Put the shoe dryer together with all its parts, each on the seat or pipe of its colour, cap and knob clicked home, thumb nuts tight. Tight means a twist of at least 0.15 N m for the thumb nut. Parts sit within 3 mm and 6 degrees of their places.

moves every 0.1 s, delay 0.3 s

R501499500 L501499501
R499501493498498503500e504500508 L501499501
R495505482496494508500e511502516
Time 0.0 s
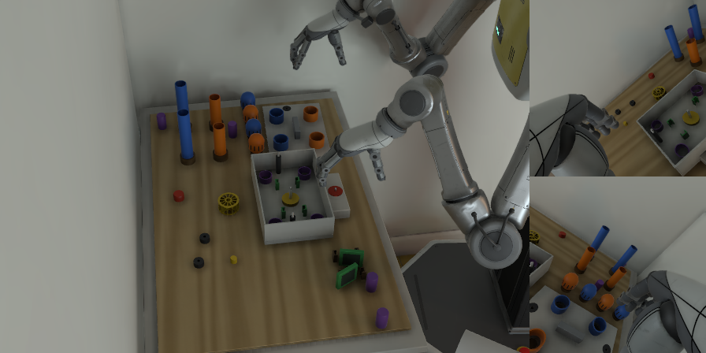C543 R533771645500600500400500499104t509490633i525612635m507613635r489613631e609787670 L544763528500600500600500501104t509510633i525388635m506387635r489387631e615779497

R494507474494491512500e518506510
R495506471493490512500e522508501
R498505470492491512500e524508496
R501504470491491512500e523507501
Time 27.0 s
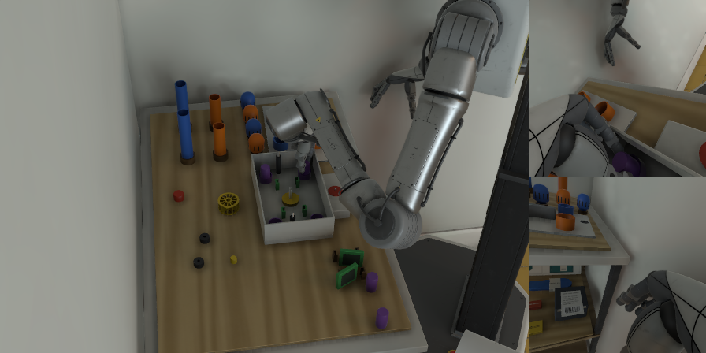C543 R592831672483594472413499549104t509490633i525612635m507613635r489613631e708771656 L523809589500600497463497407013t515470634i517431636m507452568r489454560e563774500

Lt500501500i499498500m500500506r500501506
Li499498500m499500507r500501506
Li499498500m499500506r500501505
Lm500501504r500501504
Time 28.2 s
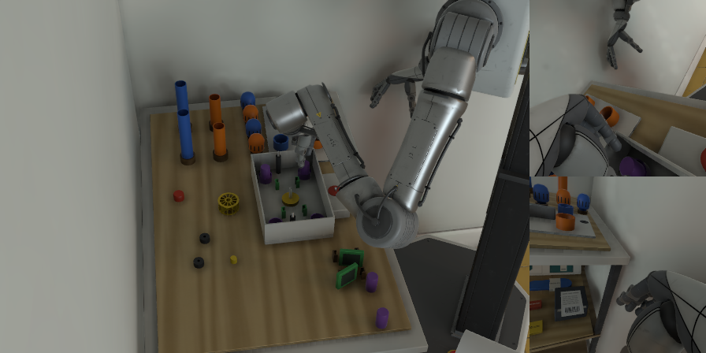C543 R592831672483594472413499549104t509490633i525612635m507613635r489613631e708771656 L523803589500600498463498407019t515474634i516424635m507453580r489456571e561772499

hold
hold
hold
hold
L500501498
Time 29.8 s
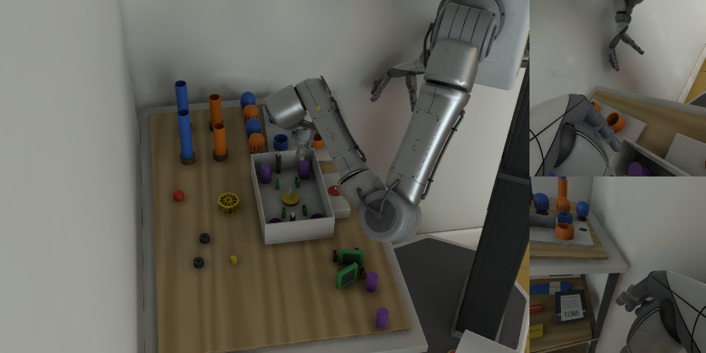C543 R592823672483594472413499549104t509490633i525612635m507613635r489613631e708765656 L523797590500600500463500407019t515474634i516425635m507453580r489456571e562768500

R501481499e498482504 L501481499e497481504
R501480499e498481504 L501480499e497481504
R501479499e498481504 L501480498e497480504
R500479499e498481504 L500480498e497480504
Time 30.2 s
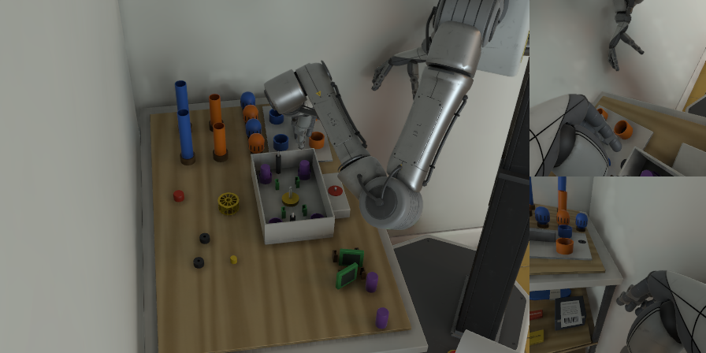C543 R592813672483594472413499549104t509490633i525612635m507613635r489613631e708756656 L523788590500600499463500407019t515474634i516425635m507453580r489456571e561758499

R500479498e498481504 L500479498e496480504
R500482498e497482504 L501482499e497481504
R501488499e497484504 L501488499e499484505
R501495499
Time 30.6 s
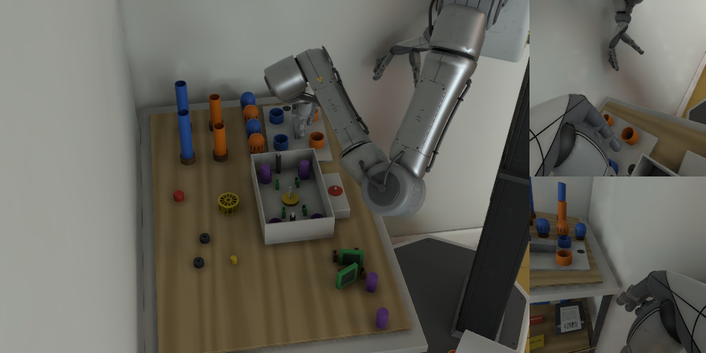C543 R592805673483594472413499549104t509490633i525612635m507613635r489613631e708747656 L523779589500600499463500407019t515474634i516425635m507453580r489456571e562749499

hold
hold
hold
hold
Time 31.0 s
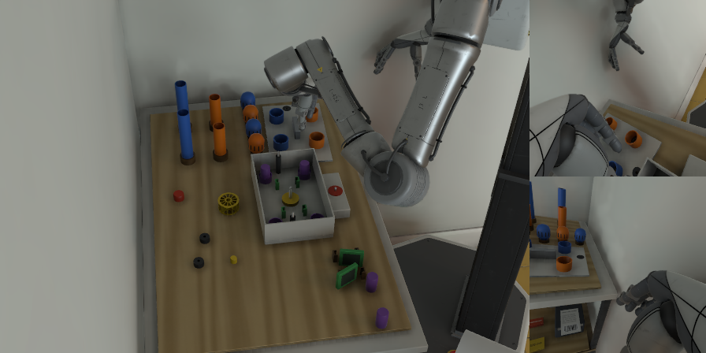C543 R592801672483594472413499549104t509490633i525612635m507613635r489613631e708740656 L523774590500600499463500407019t515474634i516425635m507453580r489456571e562742500

L489505496500496500500t500502500i500498500
L476512493500491500500t499505500i500495500
L466517491500487500500t499505500
L460519490501485501500
L456520489501483501500
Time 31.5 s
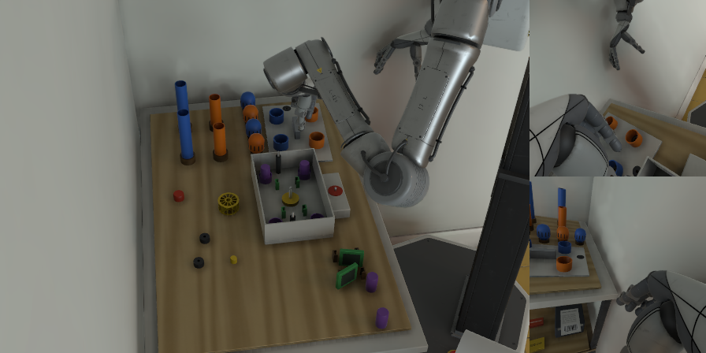C543 R592800672483594472413499549104t509490633i525612635m507613635r489613631e708740656 L521775589500600499465499406019t515474634i516424635m507453580r489456571e562743500

L456520489500483501500e494507516
L455520488500482501500
L456521489500482501500
L455521489500483501500
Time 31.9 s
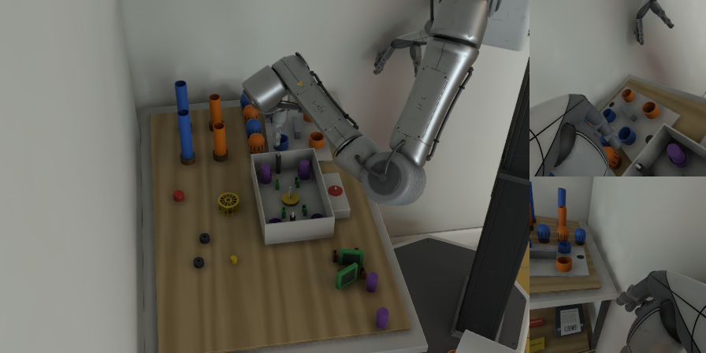C543 R592800672483594472413499549104t509490633i525612635m507613635r489613631e708740656 L504783585501600500486500401026t514479634i516420635m507453580r489456571e561744502

L455522489500483501500
L455521489500482501500
L455521488499482502500
L455521489499482502500
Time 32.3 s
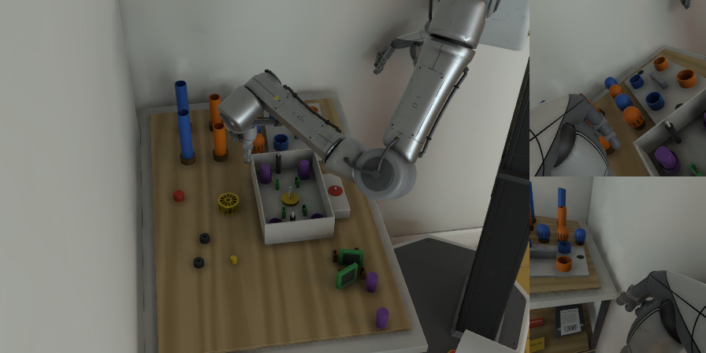C543 R592800672483594472413499549104t509490633i525612635m507613635r489613631e708740656 L485793581502600500512500401026t514479634i516420635m507453580r489456571e558746508

L455521489500483502500
L457520490500483501500
L460518490499484501500
L467515492499487502500
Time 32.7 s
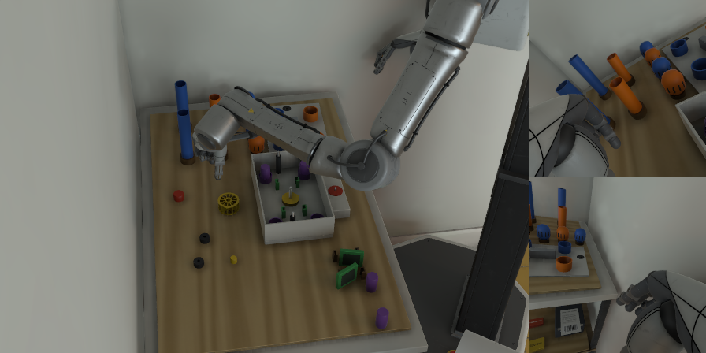C543 R592800672483594472413499549104t509490633i525612635m507613635r489613631e708740656 L465802577502600500538500407026t514479634i516420635m507453580r489456571e551747517

L475511493500490502500
L486506496500494502500
hold
hold
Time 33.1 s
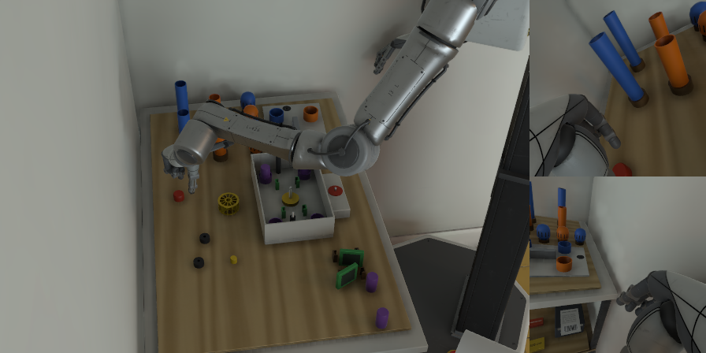C543 R592800672483594472413499549104t509490633i525612635m507613635r489613631e708740656 L448810573502600500557499418026t514479634i516420635m507453580r489456571e542745526

hold
L500506499t501497500i500502500
L500512499499500500500t501494500i500505500
L500513498t501494500
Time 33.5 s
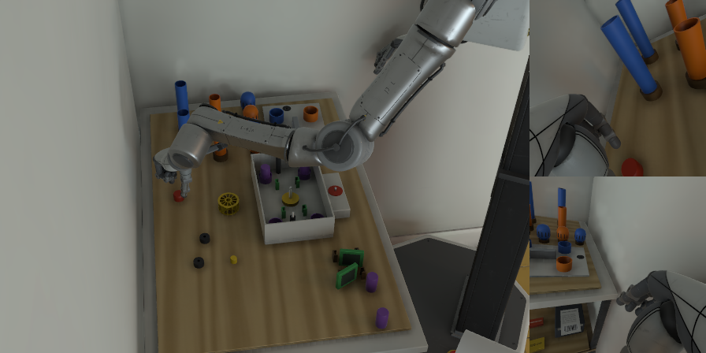C543 R592800672483594472413499549104t509490633i525612635m507613635r489613631e708740656 L444812572500600500561500421026t514479634i516420635m507453580r489456571e540744529

L501510498t501495500i500505500
L501507499t501496500i500505500
L501506499t501496500i500505500
Lt501496500i500505500
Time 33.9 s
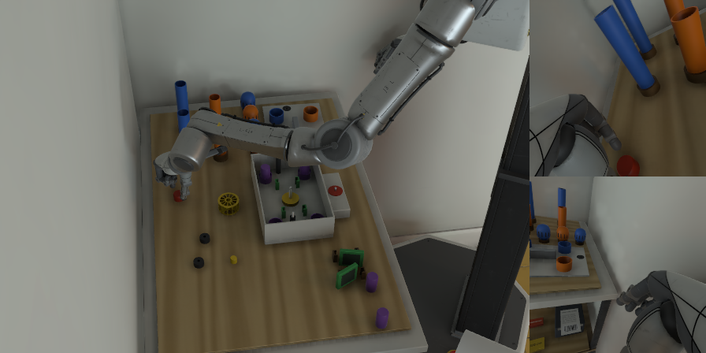C543 R592800672483594472413499549104t509490633i525612635m507613635r489613631e708740656 L444816572500600499561499421019t515474634i516423635m507453580r489456571e539744530

Lt501496500i500505500
Lt500500499i500502500
Lt500494498i501507498m500500499r500500499
Lt501487496i502513495m500500496r500500497
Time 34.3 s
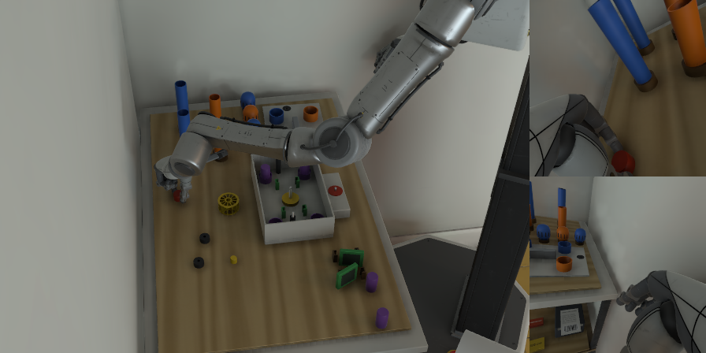C543 R592800672483594472413499549104t509490633i525612635m507613635r489613631e708740656 L444819572500600499561499421013t515469634i517428636m507453580r489456571e539744531

L501498499t501483495i502516494
L502489499t501483495i502515495m500500496r500500497
L504479499t501483495i502514496m500500497r500500497
L511470498t501484495m500500497r500500497e511505491
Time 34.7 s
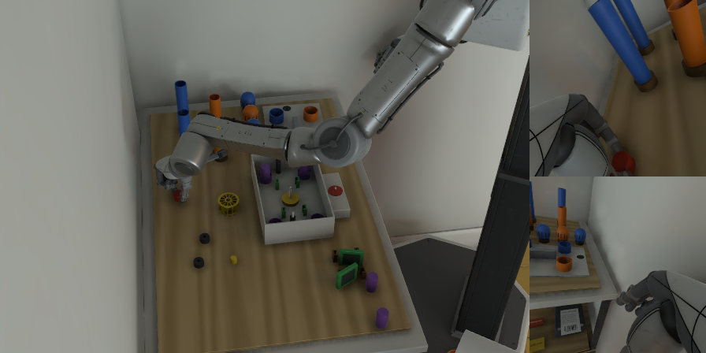C543 R592800672483594472413499549104t509490633i525612635m507613635r489613631e708740656 L444819572500600499561499421011t515469634i517431635m507453579r489456570e539744531

L520465498t501484496m500500497r500499497
L533468498t501484496m500500497r500499497
L543473498500502500500t501485496m500500497r500499497
L550480498501504499500t501485496m500500497r500499497
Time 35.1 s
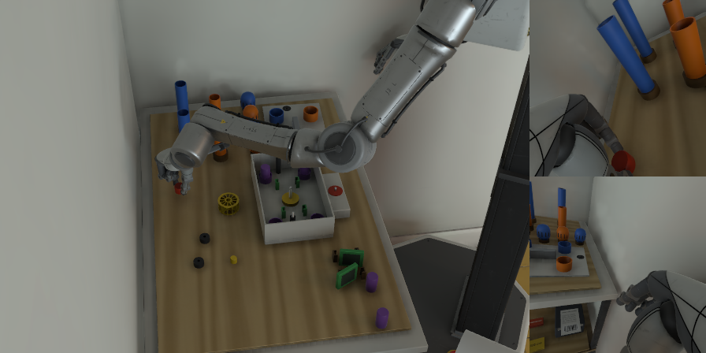C543 R592800672483594472413499549104t509490633i525612635m507613635r489613631e708740656 L447808572500600499562500421010t516468633i517431635m507453574r489456565e545747525

L553487498501505499500t501485496m500500497
L554492498501505499500t501485496m500499498r500499498
L554495498501505499500t501485495m500499498r500499499
L554497498500505499500t501484495m500499499
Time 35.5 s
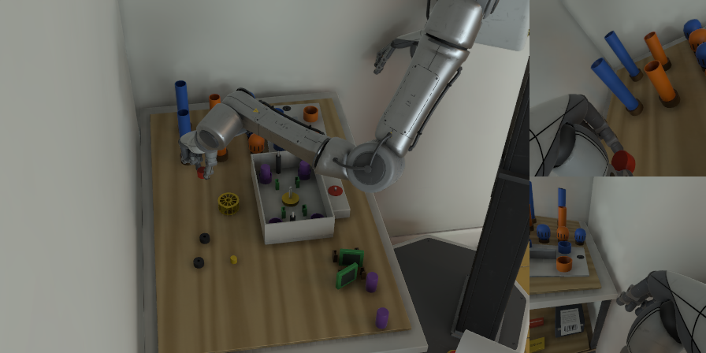C543 R592800672483594472413499549104t509490633i525612635m507613635r489613631e708740656 L463798572499600499559500420010t516468634i517431635m507453570r489455562e557750517

L554497498500505499500t501485495e538504489
L555497498501505499500t501485496e539502490
L555498498501505499500t501485496e539500489
L555498499500505499500t501485496e539498490
